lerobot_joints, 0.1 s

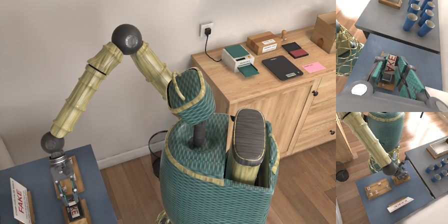R joints 148 0 43 109 21 -47 79, 511 231 152, -35 49 -80, 82 57 -2, 27. Torso joints 448. Camera 3 883 1324, 14 -71 -69, -98 -19 1
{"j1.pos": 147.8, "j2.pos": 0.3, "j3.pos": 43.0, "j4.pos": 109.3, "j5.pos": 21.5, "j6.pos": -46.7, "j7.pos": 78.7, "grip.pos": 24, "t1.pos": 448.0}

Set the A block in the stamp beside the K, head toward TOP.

{"j1.pos": 147.6, "j2.pos": 0.2, "j3.pos": 43.0, "j4.pos": 109.4, "j5.pos": 21.5, "j6.pos": -46.5, "j7.pos": 78.6, "grip.pos": 0, "t1.pos": 448.0}
